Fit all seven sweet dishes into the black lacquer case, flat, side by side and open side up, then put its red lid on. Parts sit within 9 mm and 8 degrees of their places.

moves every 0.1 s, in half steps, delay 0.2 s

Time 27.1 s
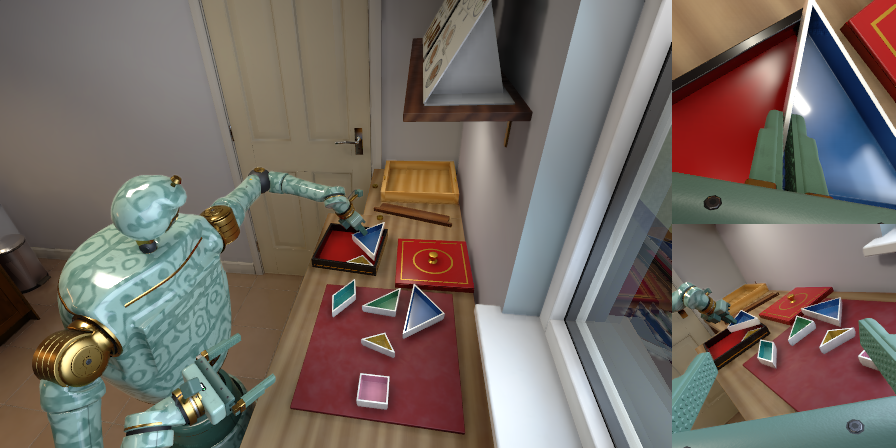C534 R447660377571507570568521429110e363712327 L511709550545587521548497412004e418651561

L498514498
L500522498
L500526500
L500528500
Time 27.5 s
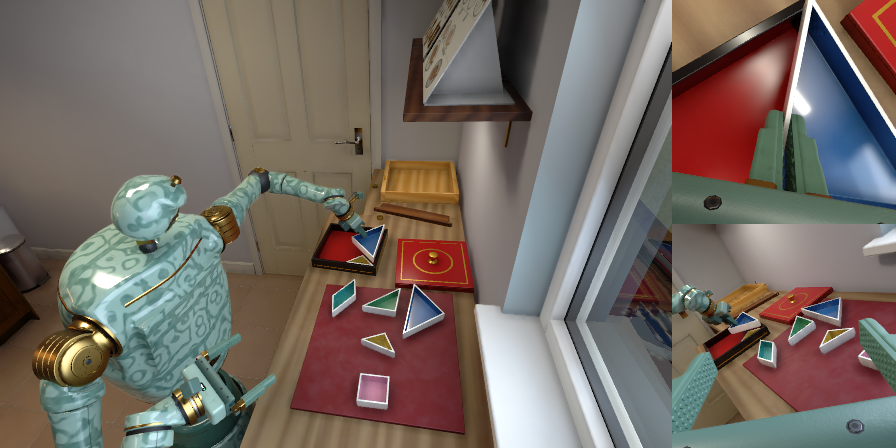C534 R447660377571507570568521429110e363712327 L511713549546587520547496412004e418651561

L498526500
L498520500
L498510500
L500504498500500500510
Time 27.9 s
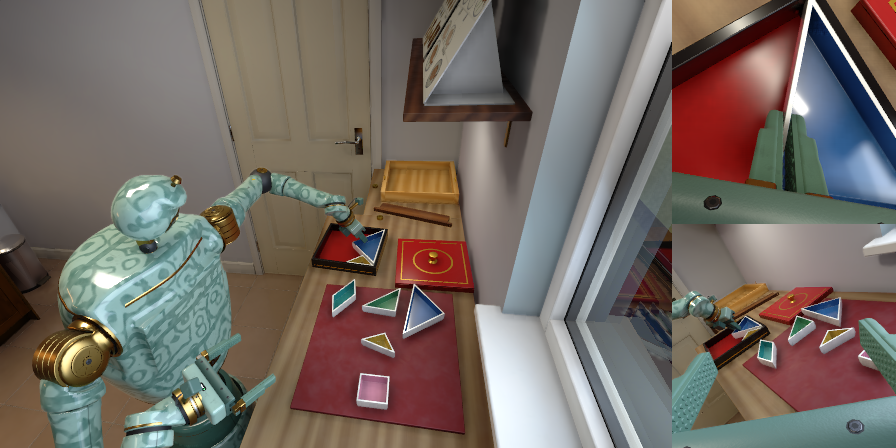C534 R447660377571507570568521429110e363712327 L511718549546587520547496412004e419651561

L500502498
L498500500
hold
hold
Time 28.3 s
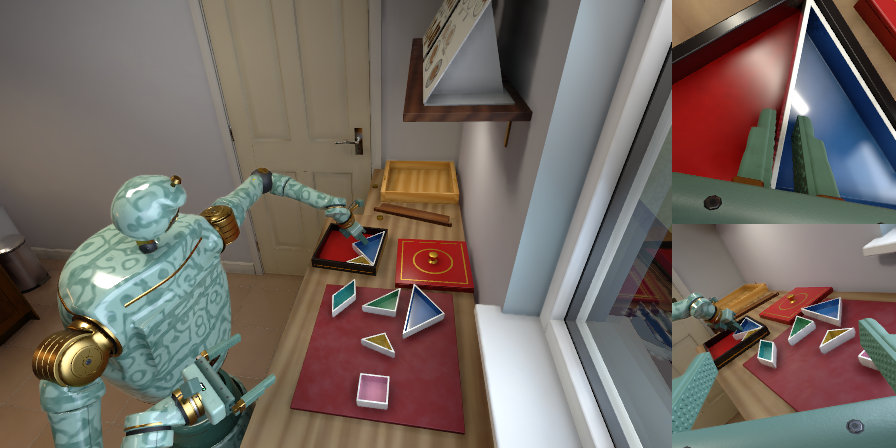C534 R447660377571507570568521429110e363711327 L511719549546587520547496412014e420651561

hold
L500490500
L500478498
L500458492
L501442482500500502500
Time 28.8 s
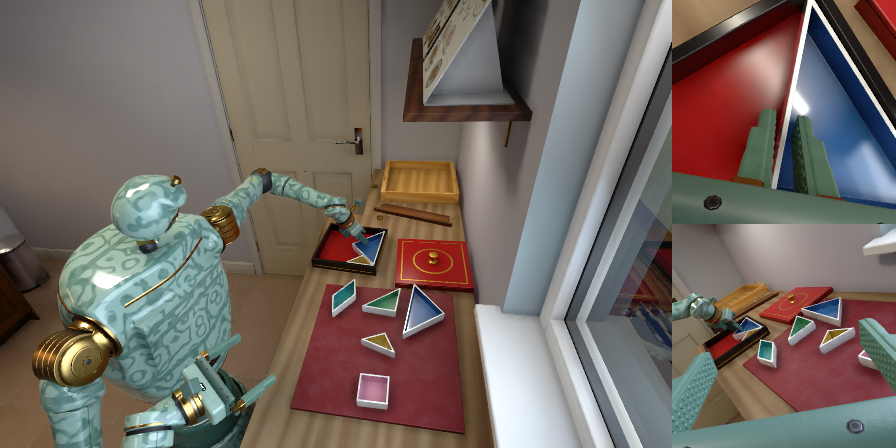C534 R447660377571507570568521429110e363712327 L511719549546587520547496412014e420651561

L506444456498500504500
L512458429498500506503
L515478411500500506500
L517492403500500506500
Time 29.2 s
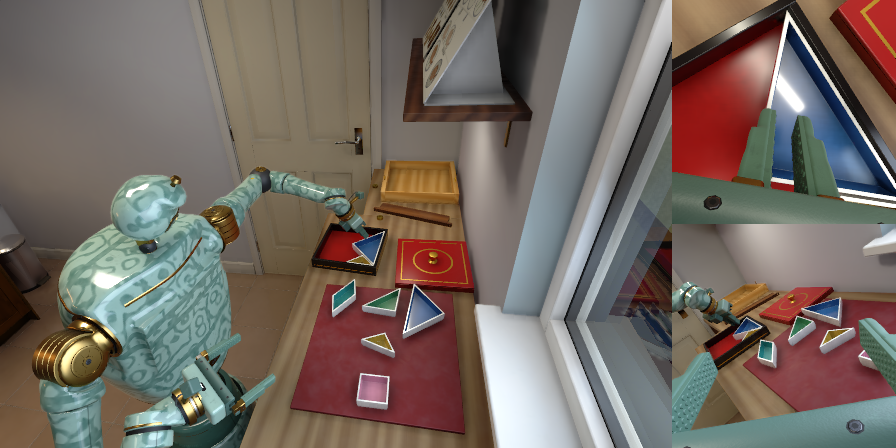C534 R447660377571507570568521429110e363712327 L512708545545587519547496412014e420650561

L517498401500500506500
L517502401498500506500
L517502399498500506500
L517502401498500506500e577488452
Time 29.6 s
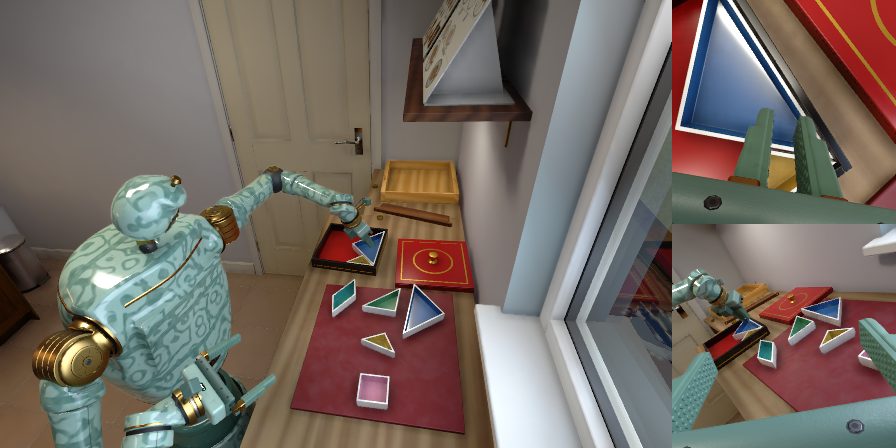C534 R447660377571507570568521429110e363712327 L515705524541589519547498412017e434649556

L517504401498500506500
L517504401498500506500
L515508401500500506500
L517506401500500506500
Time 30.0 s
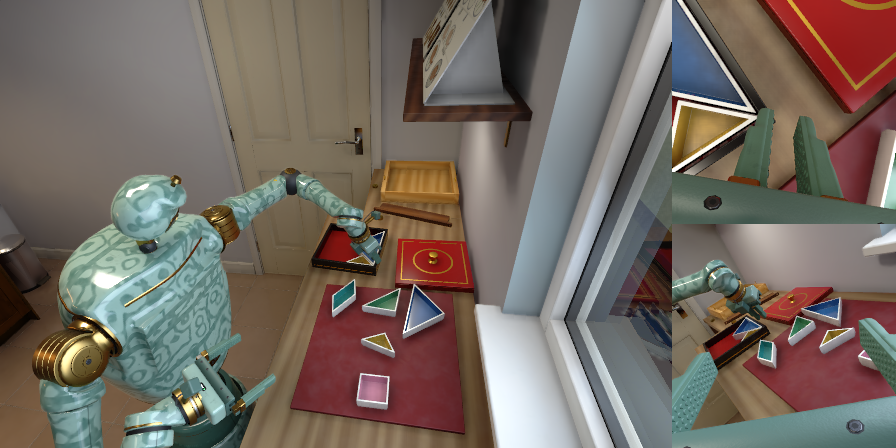C534 R447660377571507570568521429110e363711327 L520706502537591518547498412017e451647546

L515506409498500506500
L512504419498502504500
L507500444498502504500
L503500472
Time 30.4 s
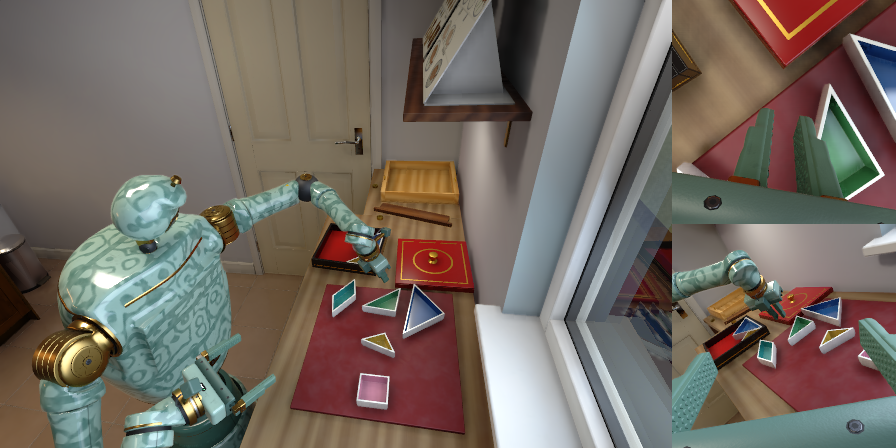C534 R447660377571507570568521429110e363711327 L523708481532593518548500412017e465646531

L503500490
hold
hold
hold
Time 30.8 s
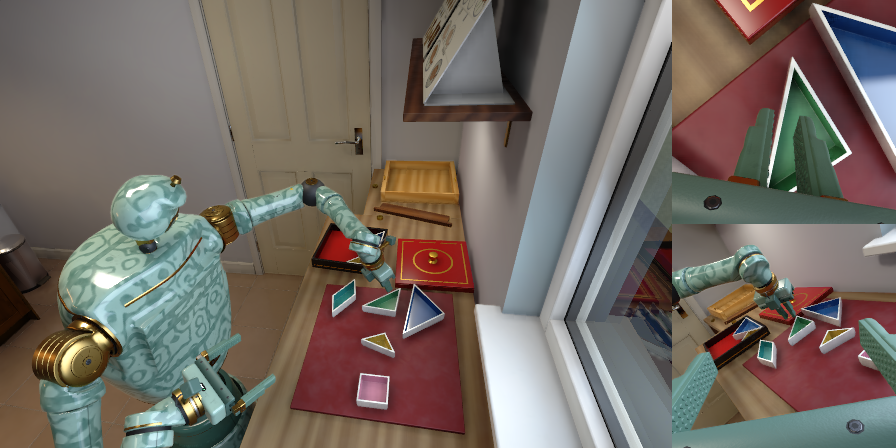C534 R447660377571507570568521429110e363711327 L525708473531594517547501412017e469646524

L498502502
L498508502
L498522500
L498536500500498502500
L500542500
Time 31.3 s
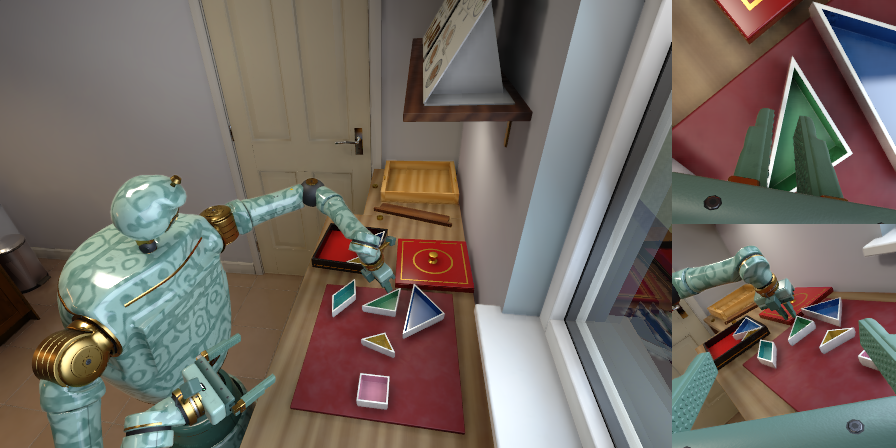C534 R447660377571507570568521429110e363711327 L524710473531594517547500412017e469647525

L500540500500500500500
L498528500
L498514500
hold
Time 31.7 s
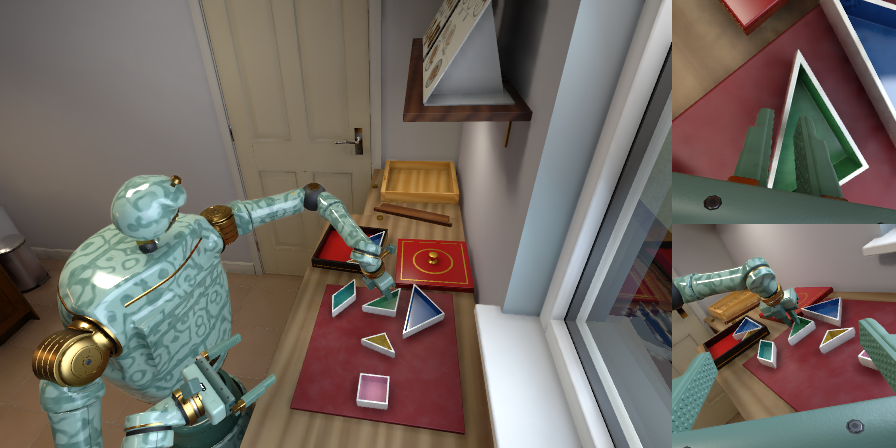C534 R447660377571507570568521429110e363711327 L524718473530594517548501412017e469651524

L500500500
L500500500500500500483
hold
hold
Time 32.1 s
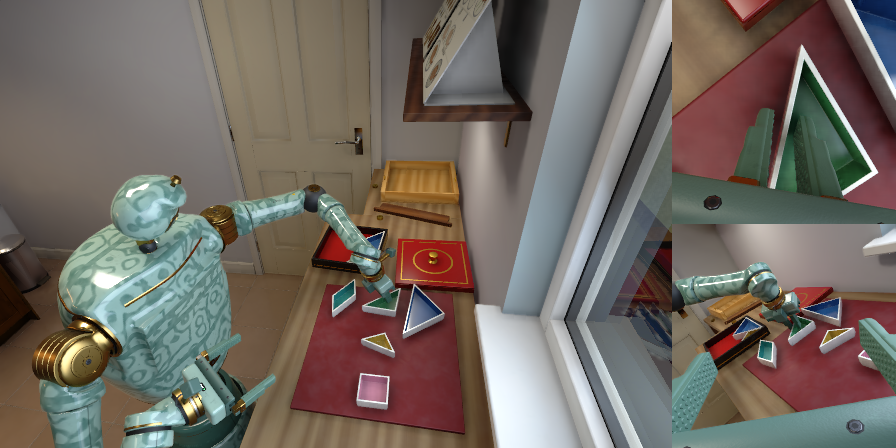C534 R447660377571507570568521429110e363711327 L524720473530594517547501412017e469652523

hold
hold
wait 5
L498494502e500490500
L498482502
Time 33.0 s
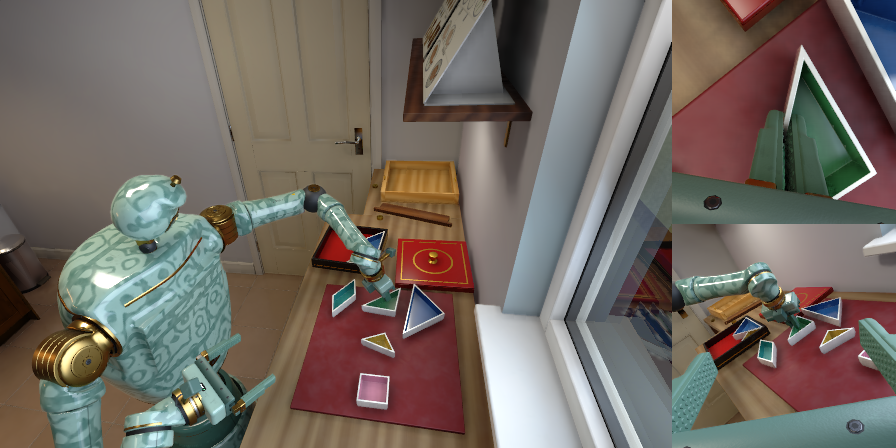C534 R447660377571507570568521429110e363711327 L524720473530594517547500412004e469652524

L498456504500504500500
L494436508500510500500
L483434521498520498500
L474448533498530500500
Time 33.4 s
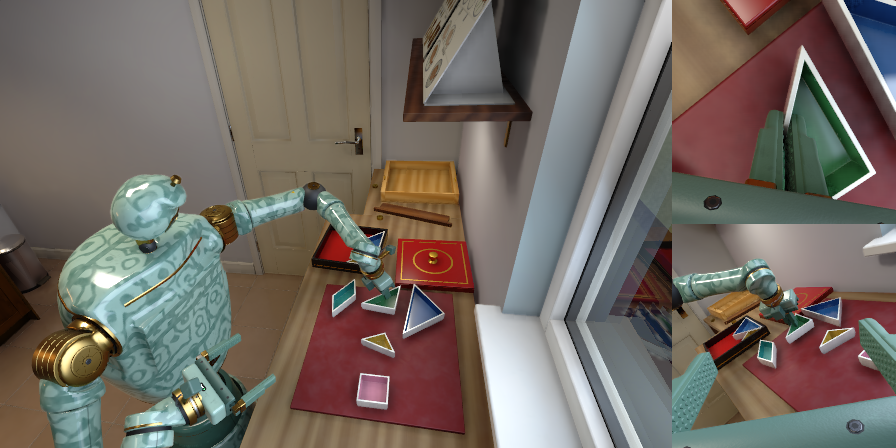C534 R447660377571507570568521429110e363711327 L524716474530594517546501411004e469649524

L470468542500534500500
L467486546500536500500
L465498546498536500500
L465498546498536500500
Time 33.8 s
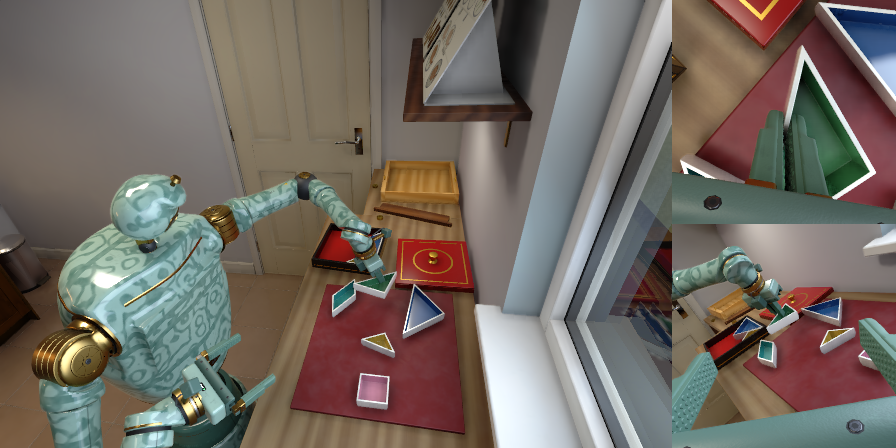C534 R447660377571507570568521430110e363711327 L519704480533594510528500404004e461645535

L465498546500536500500
L467498546500536500500
L465500546498534500500
L463500546498534500500
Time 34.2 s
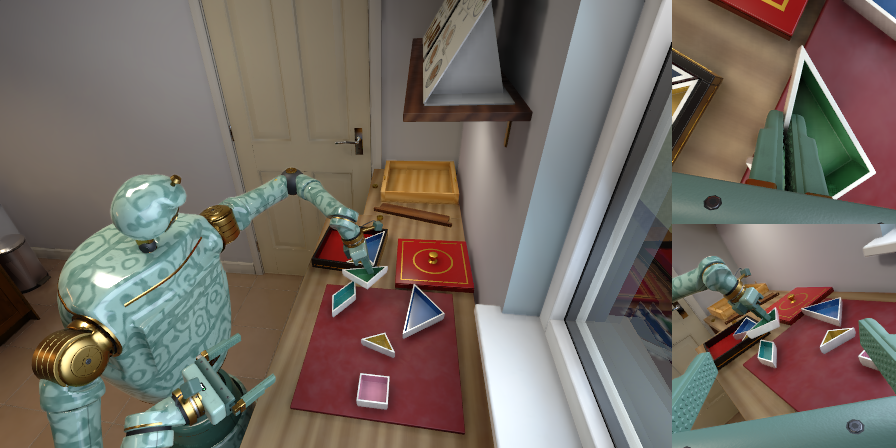C534 R447660377571507570568521430110e363711327 L512704490534594499500499400004e448646547

L463500546500536500500
L463500546500536500500
L465500548500536502500
L465500548500536502500e441512523
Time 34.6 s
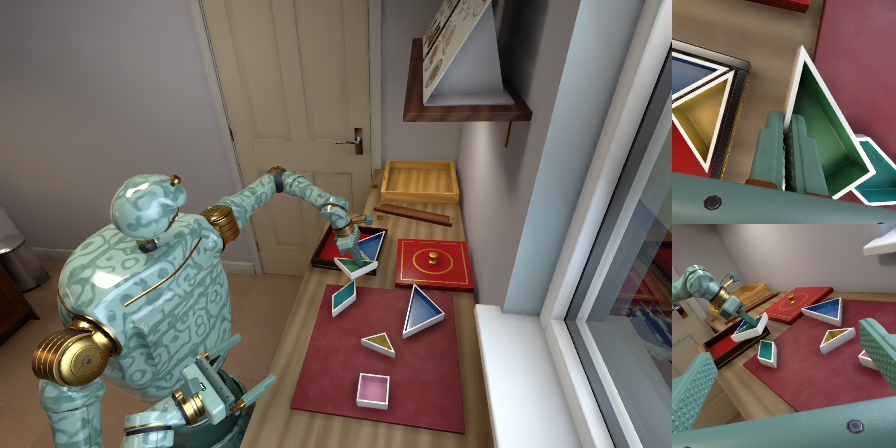C534 R447660377571507570568521430110e363711327 L505704500533594490474498404004e434648556

L463502546500536500500e441514519
L463506546500536500500e443514515
L463508548500536502500e447508511
L463512548500536502500e454502508
